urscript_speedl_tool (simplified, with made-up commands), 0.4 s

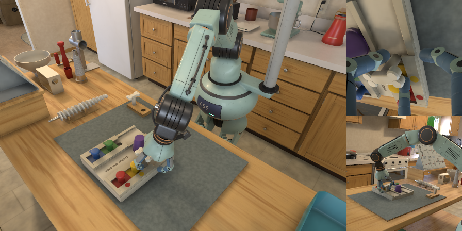R -52 560 485, -25 94 22, 1 23 -97, 48, tips 0 -31 147, 28 16 146, -28 16 147. Base. Camera 626, 2 61 79, 100 -3 0

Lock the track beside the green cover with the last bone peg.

speedl(in_tool([0.015, 0.009, -0.015, 0.00, 0.00, 0.00]), a=5)
rq_move(171)
set_thumb([0.000, 0.000, 0.000])
set_index([-0.005, -0.002, -0.001])
set_middle([0.003, -0.003, 0.001])
set_base([0.000, 0.000, 0.000])
